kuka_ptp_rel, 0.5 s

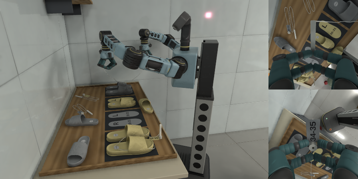R joints 117 52 -89 112 -66 104 88, 398 -186 275, 0 0 -100, -91 42 0, 17, tips 19 -17 109, 19 16 109, -19 6 108, -19 -6 108. L joints 113 42 -90 79 -77 107 -83, 523 240 288, 2 1 -100, -53 -85 -2, 0, tips 19 7 109, 19 -9 109, -19 -7 108, -19 6 108. Torso joints 636. Base. Camera -56 1262 599, 33 -87 -37, -94 -35 -3

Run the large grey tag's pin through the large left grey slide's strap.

R: PTP_REL {A1 -0.14, A2 -0.05, A3 -0.10, A4 -0.15, A5 -0.15, A6 -0.09, A7 -0.15}
R: GRIP(1.7)
L: PTP_REL {A1 5.47, A2 13.96, A3 0.15, A4 24.31, A5 7.53, A6 0.44, A7 11.64}
L: GRIP(0.0)
